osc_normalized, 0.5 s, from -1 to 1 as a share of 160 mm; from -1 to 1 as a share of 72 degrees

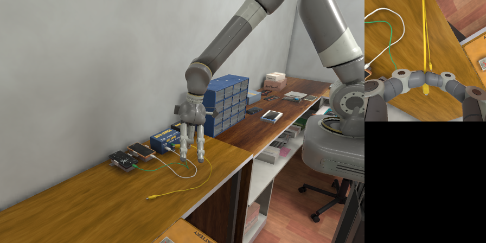R 559 165 210, 13 15 -98, -60 80 4, 0, tips 0 -11 159, 30 126 155, 0 7 161, -30 126 155. Base. Camera 199 854 661, 43 -80 -41, -88 -47 -1

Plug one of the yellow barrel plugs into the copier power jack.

[0.169, -0.654, -0.179, 0.003, -0.025, -0.257, 1.00, 0.000, 0.000, 0.000, 0.000, 0.000, 0.000, 0.000, 0.000, 0.000, 0.000, 0.000, 0.000, 0.000, 0.000, 0.000]
